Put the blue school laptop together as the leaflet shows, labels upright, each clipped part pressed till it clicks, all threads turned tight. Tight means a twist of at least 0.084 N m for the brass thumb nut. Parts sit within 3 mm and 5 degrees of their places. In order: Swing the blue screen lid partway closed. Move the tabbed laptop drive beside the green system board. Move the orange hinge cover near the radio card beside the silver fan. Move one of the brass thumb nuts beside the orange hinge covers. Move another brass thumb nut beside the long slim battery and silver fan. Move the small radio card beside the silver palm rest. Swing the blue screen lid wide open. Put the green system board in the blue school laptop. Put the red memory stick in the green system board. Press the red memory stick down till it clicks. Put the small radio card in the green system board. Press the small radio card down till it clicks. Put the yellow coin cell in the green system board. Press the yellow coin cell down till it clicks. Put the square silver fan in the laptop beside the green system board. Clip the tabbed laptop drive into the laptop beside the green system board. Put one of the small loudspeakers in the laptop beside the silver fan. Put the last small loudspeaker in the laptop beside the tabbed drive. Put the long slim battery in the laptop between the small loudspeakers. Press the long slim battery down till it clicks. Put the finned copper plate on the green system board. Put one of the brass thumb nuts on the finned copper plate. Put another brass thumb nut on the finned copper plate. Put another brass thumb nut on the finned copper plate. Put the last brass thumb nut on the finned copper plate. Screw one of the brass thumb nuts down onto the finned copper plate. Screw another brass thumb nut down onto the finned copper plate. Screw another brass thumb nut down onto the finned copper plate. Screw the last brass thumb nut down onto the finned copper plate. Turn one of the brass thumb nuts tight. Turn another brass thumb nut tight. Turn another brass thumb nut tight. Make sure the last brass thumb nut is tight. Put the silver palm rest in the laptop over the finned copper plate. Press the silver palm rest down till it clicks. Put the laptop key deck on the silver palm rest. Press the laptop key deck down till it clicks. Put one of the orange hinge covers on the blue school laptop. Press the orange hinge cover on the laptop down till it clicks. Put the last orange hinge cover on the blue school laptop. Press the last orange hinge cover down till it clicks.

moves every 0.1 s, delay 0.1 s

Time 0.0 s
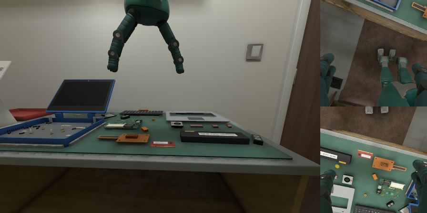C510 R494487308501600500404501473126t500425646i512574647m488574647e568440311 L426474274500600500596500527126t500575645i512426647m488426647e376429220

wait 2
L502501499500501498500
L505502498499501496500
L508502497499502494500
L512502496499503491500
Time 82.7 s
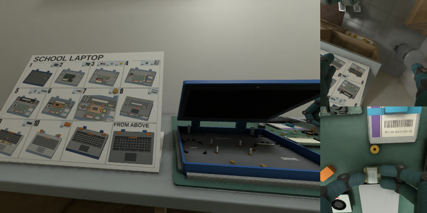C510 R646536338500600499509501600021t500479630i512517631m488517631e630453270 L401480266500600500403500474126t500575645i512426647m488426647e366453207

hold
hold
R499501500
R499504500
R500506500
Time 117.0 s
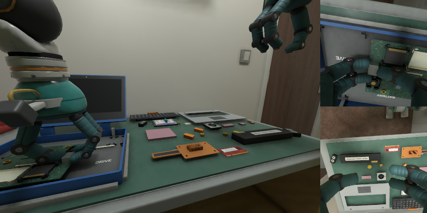C510 R567480311500600500403500475046t500468630i512531631m488531631e626444272 L457533293501599511407505465007t500512630i512488631m488490631e387471260

hold
L499497500500499499500
L499493500
L500494500
hold
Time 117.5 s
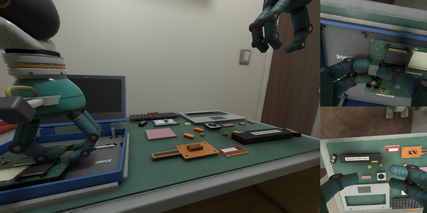C510 R567480311500600500403500475046t500468630i512531631m488531631e626444272 L457531293502599511407506464007t500513630i512488631m488490631e386470260

hold
L504501500
L507502501501500501500
hold
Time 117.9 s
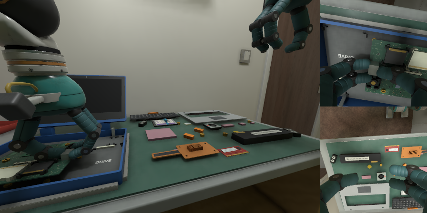C510 R567480311500600500403500475046t500468630i512531631m488531631e626444272 L457531293502599511407506464007t500513630i512488631m488490631e387470260

hold
L500500500
hold
hold
L500502500
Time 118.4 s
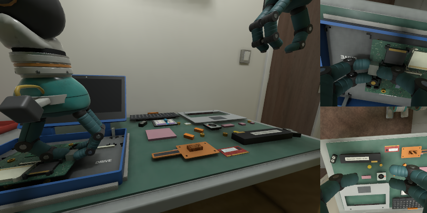C510 R567480311500600500403500475046t500468630i512531631m488531631e626444272 L458532293501599512407505464007t500513630i512488631m488490631e388470261

L500504500
L500504500499499500500
L500504500
L500504500500500500500
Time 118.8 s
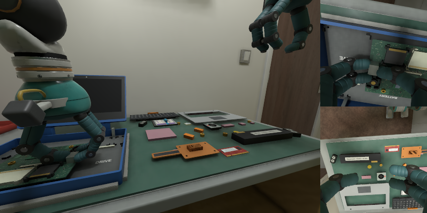C510 R567480311500600500403500475046t500468630i512531631m488531631e626444272 L458534293501599511407505463007t500513630i512488631m488490631e388471261

L501504500
L501504500
L500504500
L500504500
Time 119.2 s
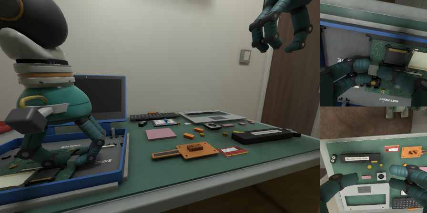C510 R567480311500600500403500475046t500468630i512531631m488531631e626444272 L459535293501599511407505463007t500513630i512488631m488490631e388472262

L500504500
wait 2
Lt500491494i500510494
Lt500497498i500504498m500501500
Lt500501500i500499500m500499500
Lt500502500i500498500m500498500
Lt500504500i500497500m500496500
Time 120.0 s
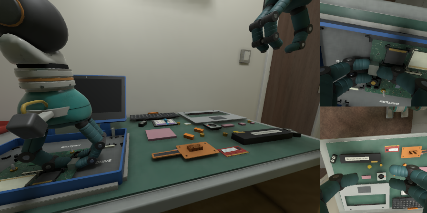C510 R567480311500600500403500475046t500468630i512531631m488531631e626444272 L459537293501599511407505463009t500514630i512486632m488490631e388473261

Lt500504500i500496500m500494501
Lt500507499i500493499m500489500
Lt500506500i500495499m500488500
Lt500504500m500493500
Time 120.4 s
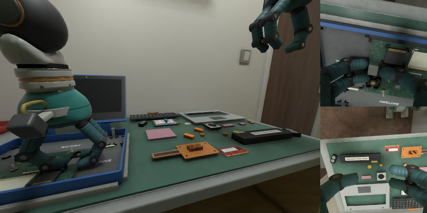C510 R567480311500600500403500475046t500468630i512531631m488531631e626444272 L459537293501599511407505463018t500518630i512482631m488485631e388473261

Lt500501500m500499500
hold
Li500501500
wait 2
L500499500
L500494500
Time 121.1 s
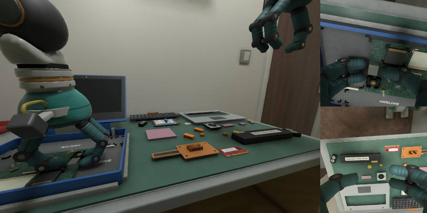C510 R567480311500600500403500475046t500468630i512531631m488531631e626444272 L459536293501599511407505463025t500522629i512480631m488480630e388473261

L500488500
L500485500
L500486500
L500492499
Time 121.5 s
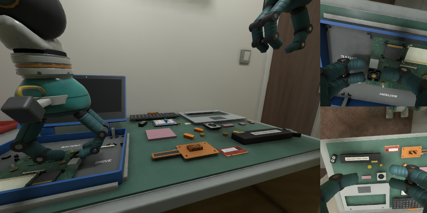C510 R567480311500600500403500475046t500468630i512531631m488531631e626444272 L459531293501599511407505463025t500522629i512480631m488480630e388470261

hold
hold
hold
L499492500
L495483499
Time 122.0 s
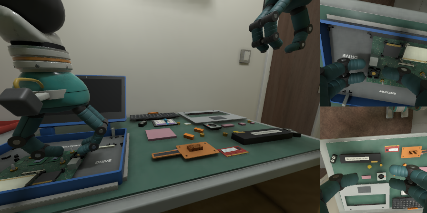C510 R567480311500600500403500475046t500468630i512531631m488531631e626444272 L458529293501599511407505463025t500522629i512480631m488480630e388469261

L484477494499501500500
L472475488498502500500
L466472485498502501500
L464470485498502501500e477476464
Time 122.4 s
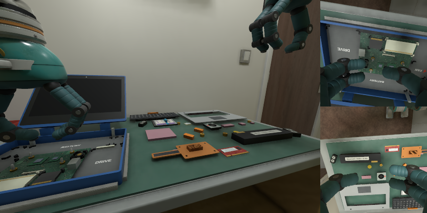C510 R567480311500600500403500475046t500468630i512531631m488531631e626444272 L448518288501600510406504465025t500522629i512480631m488480630e380462251

L463470485497502501500
L463470484497502501500
L463470484497502501500
L463470484497502501500
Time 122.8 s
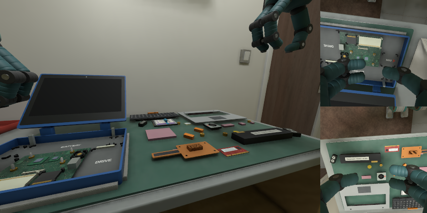C510 R567480311500600500403500475046t500468630i512531631m488531631e626444272 L432504281500600506405502468025t500522629i512480631m488480630e372453234

L463470485497502500500
L463470485498502501500
L462470484498502501500
L463470484497502501500
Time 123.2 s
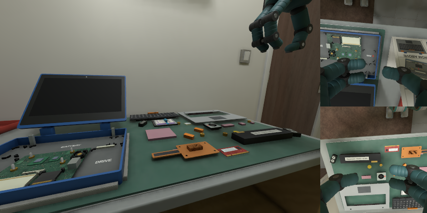C510 R567480311500600500403500475046t500468630i512531631m488531631e626444272 L415491274500600503404501471025t500522629i512480631m488480630e368448216

L466472486497502501500
L470475488
L477481491498501500500
L484487493
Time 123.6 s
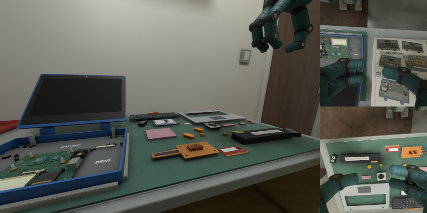C510 R567480311500600500403500475046t500468630i512531631m488531631e626444272 L403480268500600500404500474025t500522629i512480631m488480630e368445206

L492494497
hold
L500500500
L500500500500500501500
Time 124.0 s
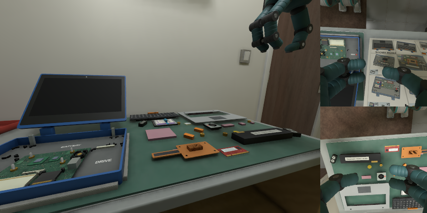C510 R567480311500600500403500475046t500468630i512531631m488531631e626444272 L400478267500600500404500474025t500522629i512480631m488480630e368445205

hold
B500504500
B499511500
B498518500
